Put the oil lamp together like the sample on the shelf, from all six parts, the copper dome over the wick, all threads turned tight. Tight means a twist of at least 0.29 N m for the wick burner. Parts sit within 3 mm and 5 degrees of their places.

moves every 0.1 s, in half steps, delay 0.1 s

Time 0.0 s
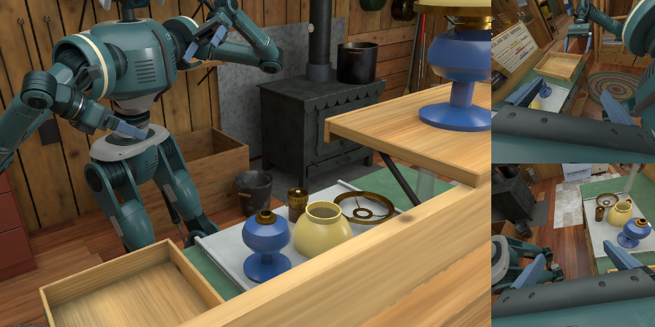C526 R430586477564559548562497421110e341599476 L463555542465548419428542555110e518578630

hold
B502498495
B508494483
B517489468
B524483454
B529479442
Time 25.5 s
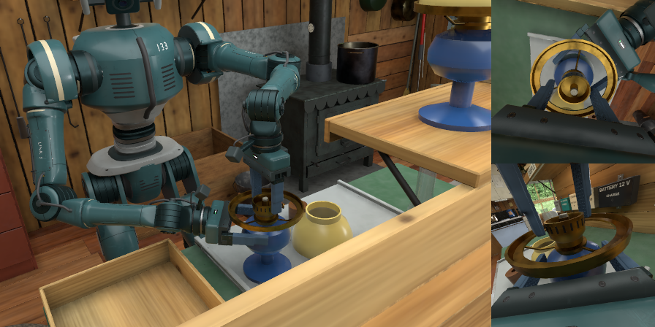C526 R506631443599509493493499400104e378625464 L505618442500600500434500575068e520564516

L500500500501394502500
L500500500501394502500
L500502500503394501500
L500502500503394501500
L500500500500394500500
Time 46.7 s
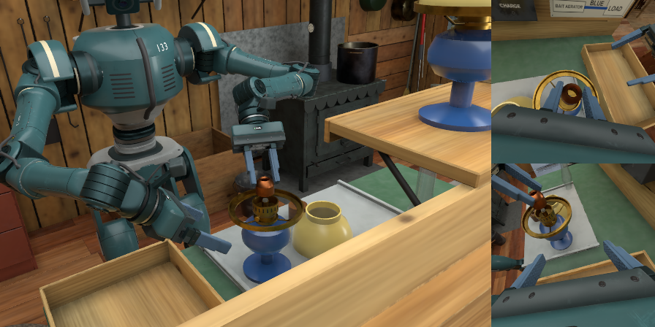C526 R479611409567564538549500413110e384587433 L504605440511569428401500484037e536577543

L501520502
L501522502
L501524502
L501524502
L502522499
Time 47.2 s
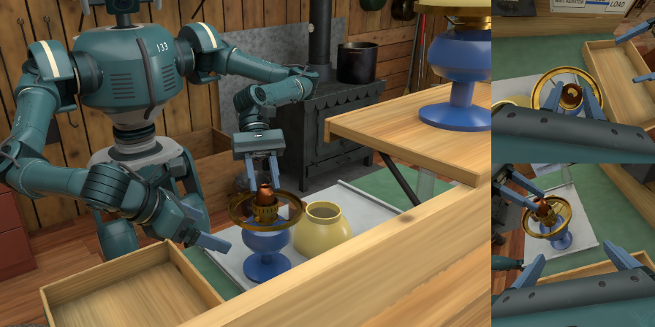C526 R479611409567564538549500413110e384587433 L504611440511569428401500485037e535580544

L502518499500498500500
L500512500
L500508500
hold
hold
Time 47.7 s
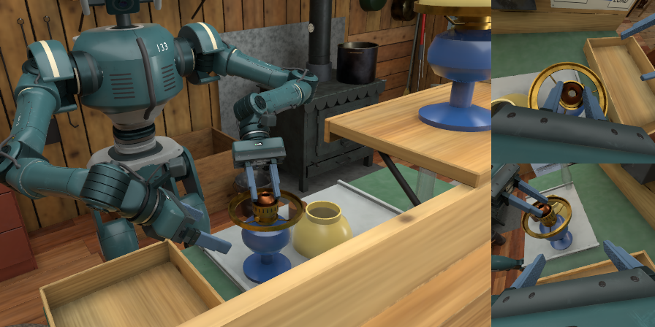C526 R479611409567564538549500413110e384587433 L504614440512568428401500484037e535582545

hold
hold
L500500500500500500516
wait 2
L500500500
hold
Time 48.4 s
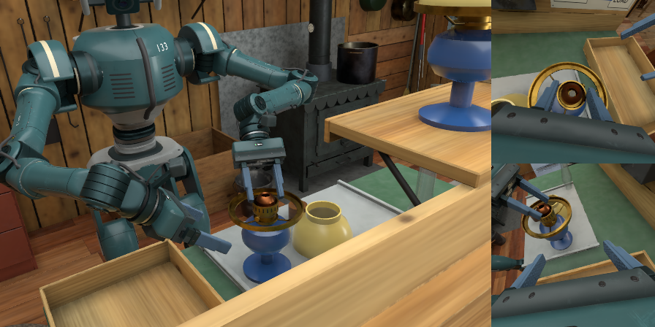C526 R479611409567564538549500413110e384587433 L504614440512568428401500484053e535582545

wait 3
L498488507
L500476513500500500518
L514470523500498500500
L531472529500494500500
L559486535500488500500
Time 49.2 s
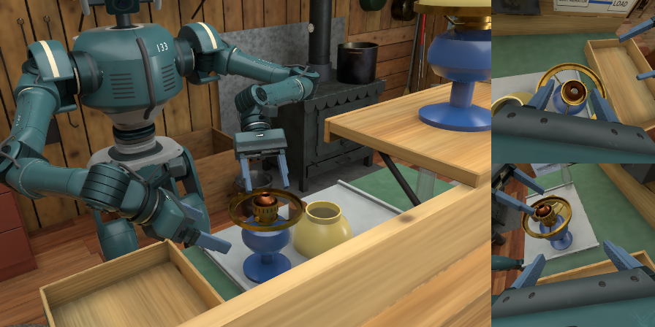C526 R479611409567564538549500413110e384587433 L507609445513568428402500482071e537579549

L584502537500482500500
L595510537500480500500e515488556
L597510536500480500500
L595510537500480500500
L595510537500480500500
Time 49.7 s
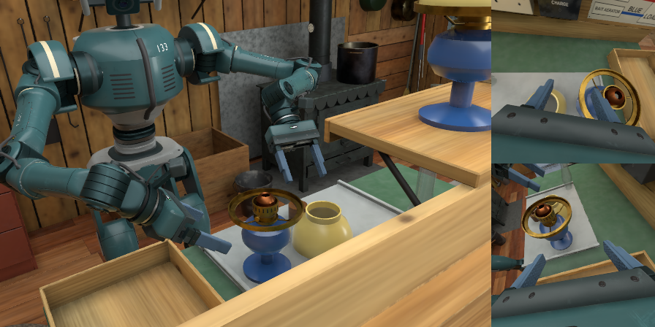C526 R479611409567564538549500413110e384587433 L532610455526568432407500464071e541577564

L597510536500480500500
L595510537500480500500
L596510539500480500500e502488535
L596508539499480498500e502486529
L595508537499480498500
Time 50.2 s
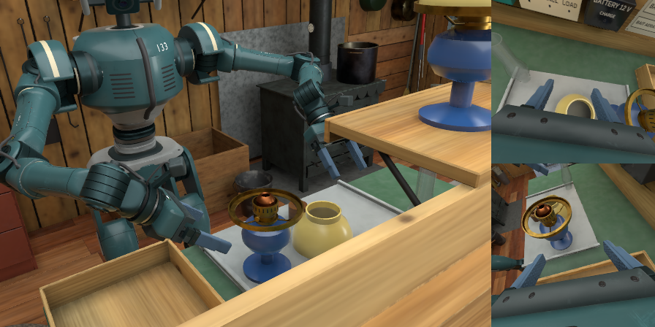C526 R479611409567564538549500413110e384587433 L559613465539568438415500447071e541575575

L593510538500480500500
L596510539500480500500
L596510539500480500500
L593510538500480500500
L585510532500482500500
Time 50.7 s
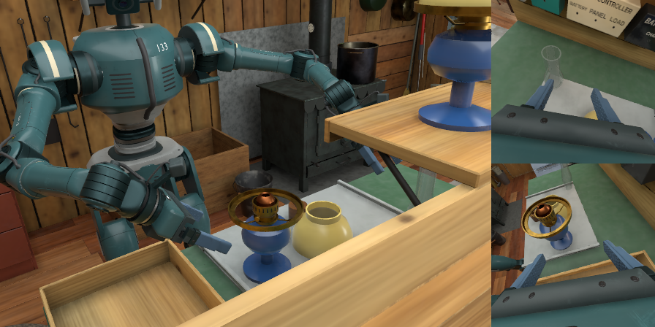C526 R479611409567564538549500413110e384587433 L585616476549568446427500432071e541574579

L563514518499488498500
L541518503499494498500
L521516495
L511510494
hold
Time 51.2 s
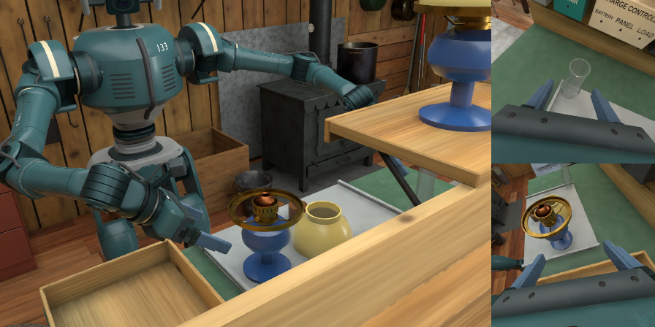C526 R479611409567564538549500413110e384587433 L596620477553568449431500428071e541576576

hold
L500500500
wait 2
L502504495
L507510489
L511518482
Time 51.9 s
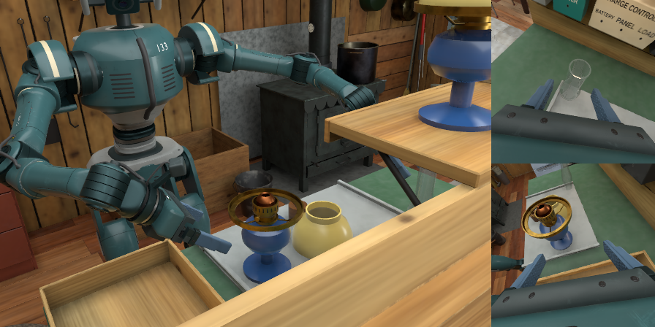C526 R479611409567564538549500413110e384587433 L597621476553568449431500428071e541576574

L513522476e500504468
L517526477
L518526479
L517528481
L518526483
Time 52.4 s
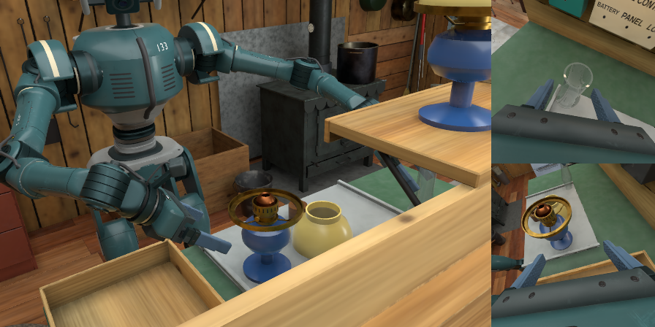C526 R479611409567564538549500413110e384587433 L601628470553568449431500428071e540579565

L515520488
L508512493
L503506497
hold
hold
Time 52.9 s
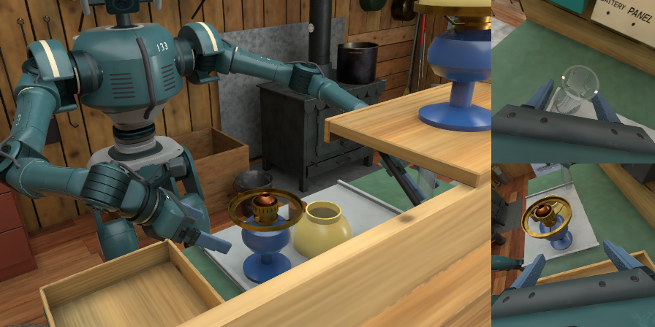C526 R479611409567564538549500413110e384587433 L603631468553568449431500428071e539580562

L500498500500500500460
L500498500501500502460
L500500500500500500460
L500500500500498500460
L500500500500498500460
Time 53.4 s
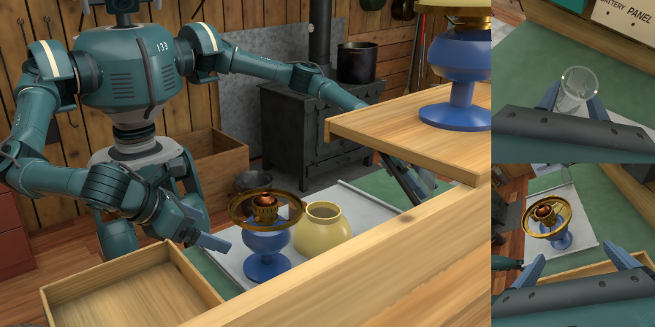C526 R479611409567564538549500413110e384587433 L603631468553568449431500427041e539580562

L500500500500500500460
L500500500
hold
hold
L497484499
L492468496
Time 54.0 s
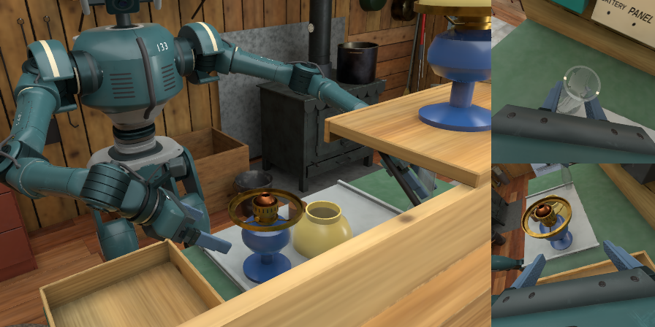C526 R479611409567564538549500413110e384587433 L603630468553568450431500427040e540580562

L475450489500504500500
L456440483500508500500
L438436479500512500500
L425436477500516500500
L417438474500518500500
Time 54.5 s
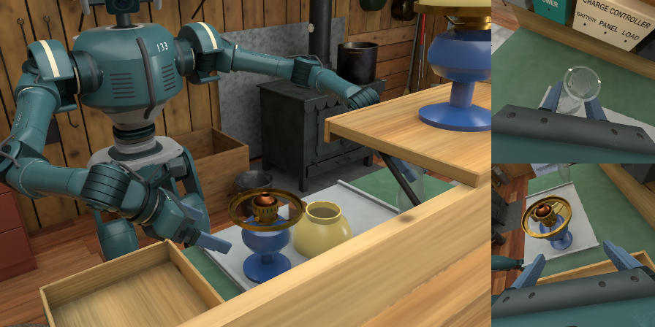C526 R479611409567564538549500413110e384587433 L590614464549568445425500434040e541575566

L415438474498518501500
L414438472498518501500
L415440474500518500500e504478492
L414440472500518500500e503476490
L412444473500518500500
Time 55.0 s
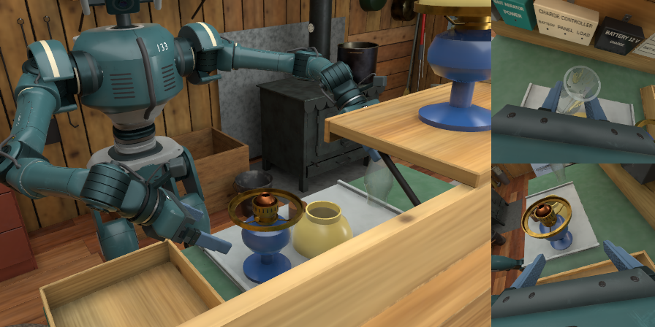C526 R479611409567564538549500413110e384587433 L566598457539568438415500447040e542570565

L411448474500518500500
L408452472500518500500
L408456472500518500500
L405460471501518502500
L404464474501518502500
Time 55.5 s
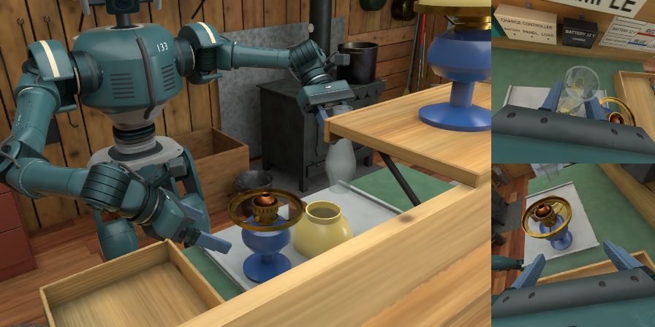C526 R479611409567564538549500413110e384587433 L541585449528568432407500462040e541566557

L404464474500518500500e493484460
L402466472498518501500e491478456
L402468472500516500500e487484450
L404470474500516500500e484486448
L409470474498516501500
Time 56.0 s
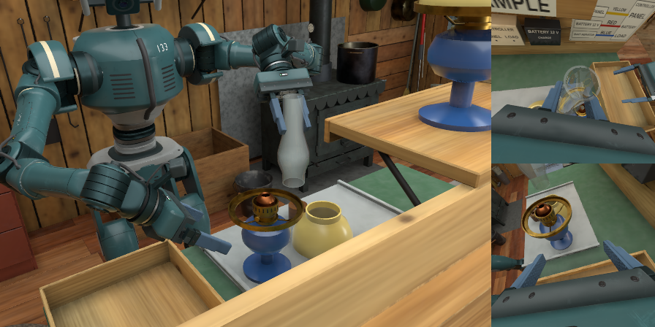C526 R479611409567564538549500413110e384586433 L514576441516568428403500478040e538562544

L433492483500512500500
L463506490500508500500
L486514496
L497514499
hold
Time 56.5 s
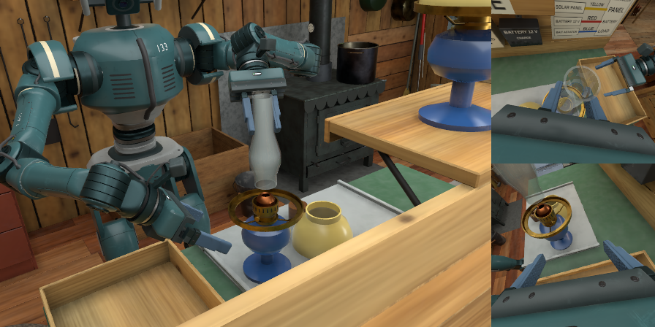C526 R479611409567564538549500413110e384587433 L504577439512568427401500484040e536562539

hold
L501500502
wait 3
L500504500
L500512500
L501520502
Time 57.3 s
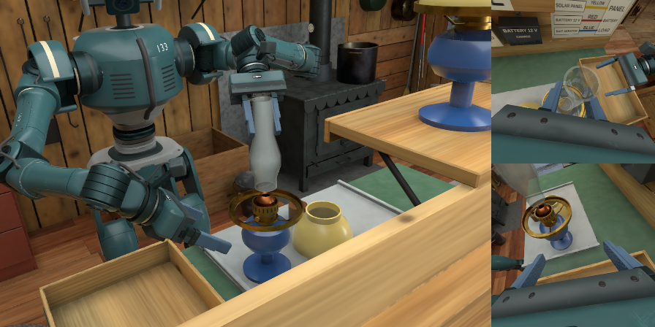C526 R479611409567564538549500413110e384587433 L504578439512568428401500484040e536563540

L501524502
L501524502
L500522500
L500520500
L500520500
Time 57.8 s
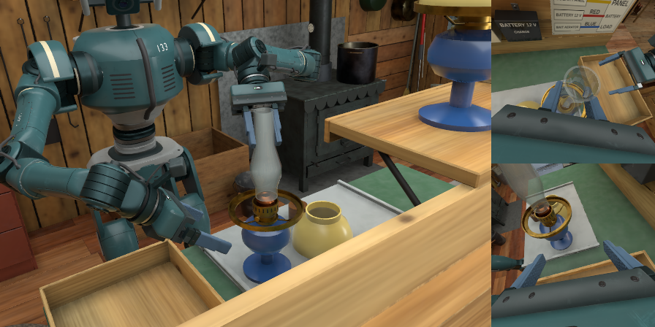C526 R479611409567564538549500413110e384587433 L504584439512568427401500484040e537566541

L500514500
L500510500
hold
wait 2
L500500500
L500494500
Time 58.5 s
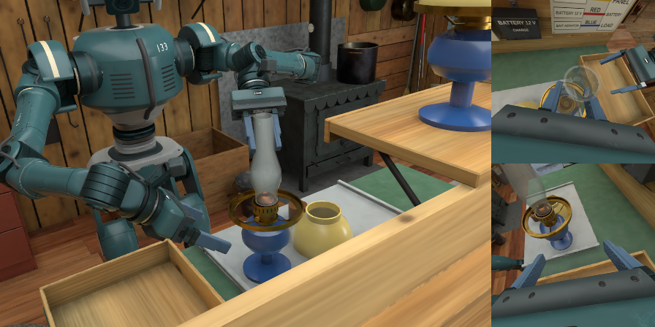C526 R479611409567564538549500413110e384587433 L504586439512568427401500484040e537567541

L497494499
L497498497
L497508497
L499512498
L500508500
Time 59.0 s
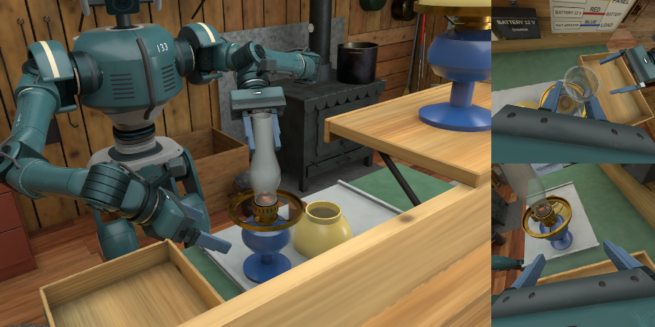C526 R479611409567564538549500413110e384587433 L504587439512568427401500484040e536568540

hold
hold
hold
L500502500
L500506500
L500510500
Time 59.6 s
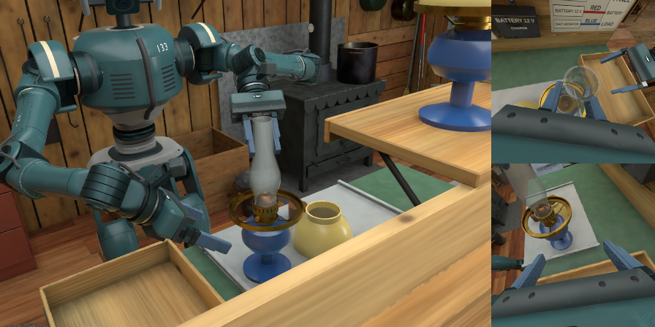C526 R479611409567564538549500413110e384587433 L504588439511568427401500484040e536568541

L500512500
L500510500
L500506500
hold
L500504500
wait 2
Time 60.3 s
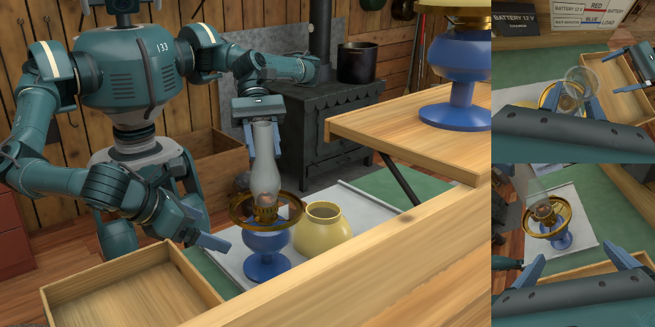C526 R479611409567564538549500413110e384587433 L504590439511568427401500484040e537569541

L500504500500500500526
hold
hold
hold
hold
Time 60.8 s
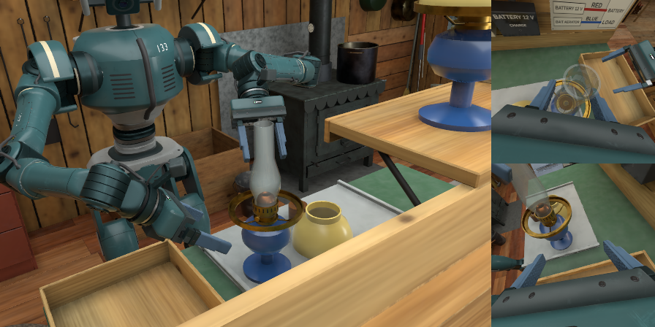C526 R479611409567564538549500413110e384587433 L504590439511568427401500484066e537569541

hold
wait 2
L499496509
L496494518
L495488534
L495484548500500500540
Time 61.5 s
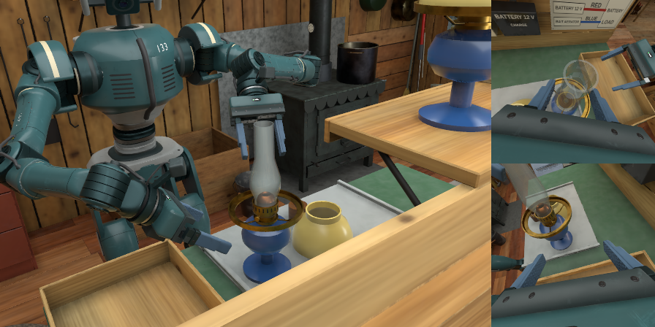C526 R479611409567564538549500413110e384587433 L503589443511568427401500484066e538569544

L500486555500500500540
L511498556500498500540
L536526549500498500533e514504565
L559550541e512514578
L568560538497498499500e510516585
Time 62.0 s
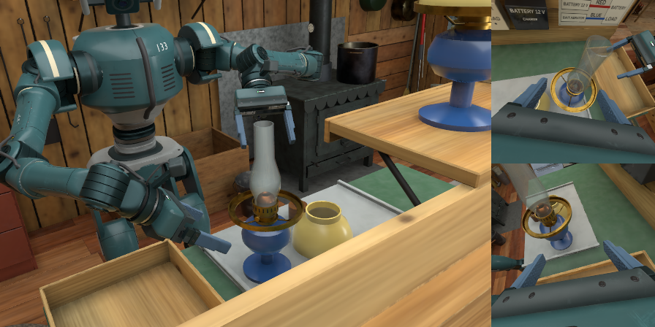C526 R479611409567564538549500413110e384586433 L510592457512567427401500483104e541570560

L570562537
L570560537497498499500
L572560537497498499500
L569564533497498499500
L563568525497498499500
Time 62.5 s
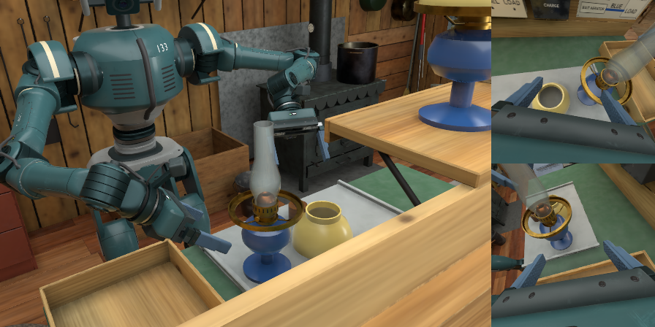C526 R479611409567564538549500413110e384587433 L529610467514565425402500482110e541573580

L552576510497498499500
L542582498498498501500
L526570491498498501500
L516550490e497516486
L506530492e500506487
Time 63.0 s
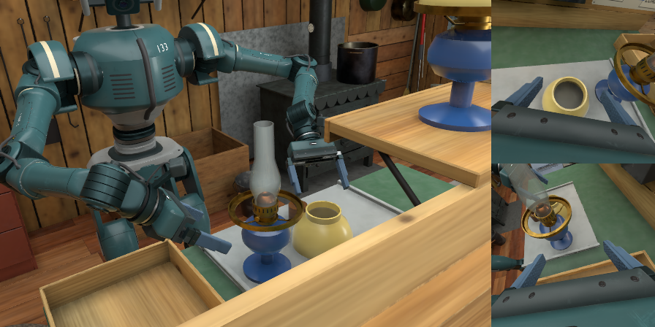C526 R479611409567564538549500413110e384587433 L539628467515564424402500480110e540579582

L502516495
L501508497
hold
hold
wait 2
L498510494
